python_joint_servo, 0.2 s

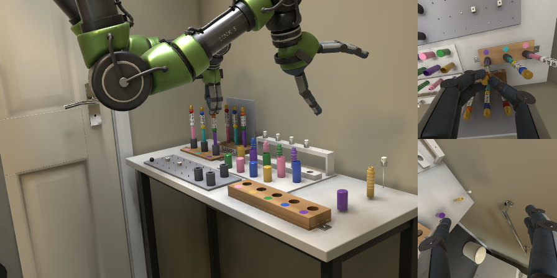R joints 16 2 118 9 -104 13, 578 -349 300, 78 -24 -58, 47 -39 79, 126, tips 0 -75 146, 12 74 147, -12 74 147. L joints -6 29 65 -39 -87 -99, 653 225 167, -1 -1 -100, 27 96 -1, 2, tips 0 10 144, 12 -11 147, -12 -8 146. Torso joints 779. Base. Camera -174 -952 416, 55 80 -24, 81 -58 -7
right.servo_j([0.282, 0.038, 2.054, 0.157, -1.812, 0.234])
right.gripper.move(0.126)
right.move_thumb(0.000, -0.075, 0.146)
right.move_index(0.012, 0.074, 0.147)
right.move_middle(-0.012, 0.074, 0.147)
left.servo_j([-0.110, 0.498, 1.134, -0.675, -1.519, -1.734])
left.gripper.move(0.002)
left.move_thumb(0.000, 0.010, 0.144)
left.move_index(0.012, -0.011, 0.147)
left.move_middle(-0.012, -0.008, 0.146)
torso.move(0.779)
base.move(0.000, 0.000, 0.000)

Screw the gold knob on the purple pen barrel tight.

left.servo_j([-0.079, 0.382, 1.313, -0.504, -1.206, -2.289])
left.gripper.move(0.000)
left.move_thumb(0.000, 0.004, 0.141)
left.move_index(0.012, -0.004, 0.144)
left.move_middle(-0.012, -0.005, 0.144)
